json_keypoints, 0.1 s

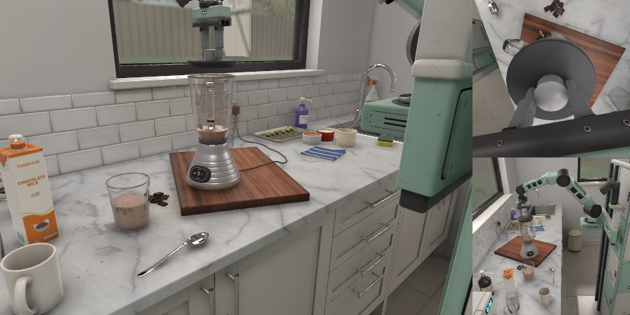R 792 -59 416, 0 -1 -100, 100 8 0, 44. Camera 23 506 422, 72 -62 -31, -65 -76 0
{"arm": {"points": [792.2, -57.7, 535.7, 759.8, -61.3, 415.8, 824.1, -55.9, 415.6]}}

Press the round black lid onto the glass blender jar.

{"arm": {"points": [792.8, -56.5, 522.5, 765.8, -59.2, 402.5, 820.1, -54.8, 402.5]}}
